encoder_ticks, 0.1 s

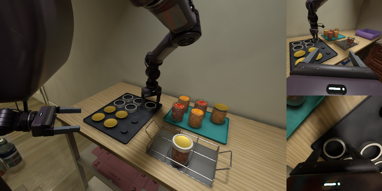R joints 58 49 -91 56 -57 -3 -95, 494 -417 20, 0 0 -100, -20 98 0, 87. L joints 36 48 -110 109 16 18 30, 249 -62 155, 12 -98 -18, -99 -12 0, 100. Torso joints 933. Base. Camera -192 -202 476, 85 -21 -48, -22 -98 3
2709,2602,1012,2687,1397,2009,965,87,2462,2594,797,3287,2235,2251,2388,100,933,0,0,2048

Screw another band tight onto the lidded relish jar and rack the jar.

2709,2602,1012,2687,1397,2008,965,67,2462,2594,797,3288,2235,2251,2388,100,933,0,0,2048
